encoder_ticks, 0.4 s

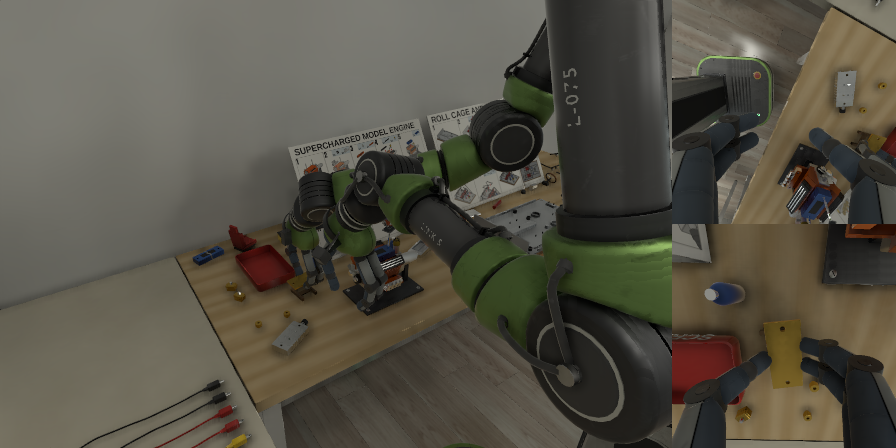R joints -35 15 62 -37 -54 -115, 527 21 831, 0 0 -100, -97 24 0, 27, tips 0 -21 144, 12 23 146, -12 23 147. L joints -29 -30 125 -19 -60 -150, 321 127 951, 0 0 -100, 100 -4 0, 51, tips 0 35 145, 12 -33 147, -12 -34 147. Torso joints 782. Base. Camera -36 601 1421, 55 -68 -50, -79 -61 -3
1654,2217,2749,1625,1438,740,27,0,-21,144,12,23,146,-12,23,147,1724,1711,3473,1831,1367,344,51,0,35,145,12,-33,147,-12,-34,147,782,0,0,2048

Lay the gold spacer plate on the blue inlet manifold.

1652,2098,3114,1685,1222,609,13,0,6,131,12,-2,137,-12,-2,137,1724,1711,3473,1831,1367,344,51,0,34,145,12,-33,146,-12,-33,147,782,0,0,2048
